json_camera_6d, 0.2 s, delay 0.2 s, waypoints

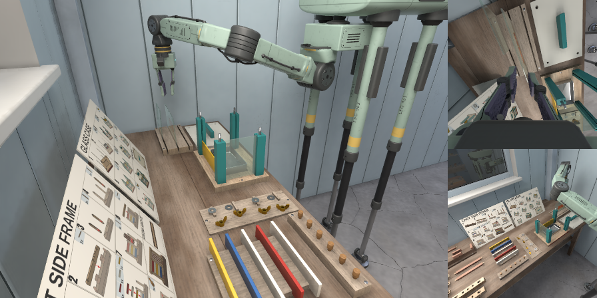R -230 -240 1107, 2 89 45, 100 -3 1, 22. Base. Camera 1252, -1 -89 -45
{"arm": {"position": [-0.230, -0.240, 1.107], "rotation": [-0.022, -0.452, 0.892, 0.999, -0.031, 0.009], "gripper": 0.022}, "base": [0.000, 0.000, 0.000]}

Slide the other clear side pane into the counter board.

{"arm": {"position": [-0.293, -0.248, 1.180], "rotation": [-0.298, -0.426, 0.854, 0.955, -0.144, 0.261], "gripper": 0.022}, "base": [0.000, 0.000, 0.000]}
